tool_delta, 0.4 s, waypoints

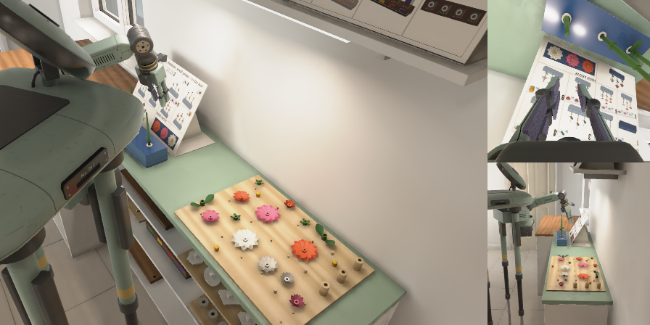R -255 658 1261, 13 94 31, -89 -3 46, 30. Base. Camera 878, 4 59 81, 100 -7 0

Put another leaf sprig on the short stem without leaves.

R536361512516499550500 B500500500
